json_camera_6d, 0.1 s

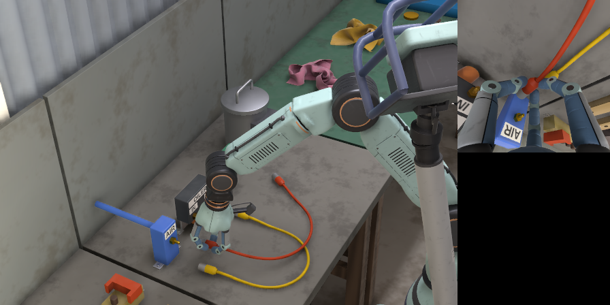R -45 233 1848, -11 75 65, -26 61 -75, 17, tips 0 -20 146, 12 9 144, -12 8 145. Base. Camera 1347, -5 -80 -60
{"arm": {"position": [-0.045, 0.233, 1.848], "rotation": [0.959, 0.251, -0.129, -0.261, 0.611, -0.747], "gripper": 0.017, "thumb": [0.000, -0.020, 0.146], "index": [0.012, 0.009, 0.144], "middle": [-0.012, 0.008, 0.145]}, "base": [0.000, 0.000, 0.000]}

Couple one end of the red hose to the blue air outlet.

{"arm": {"position": [-0.066, 0.240, 1.824], "rotation": [0.935, 0.304, -0.182, -0.336, 0.600, -0.726], "gripper": 0.020, "thumb": [0.000, 0.010, 0.128], "index": [-0.020, -0.011, 0.117], "middle": [0.019, -0.012, 0.117]}, "base": [0.000, 0.000, 0.000]}
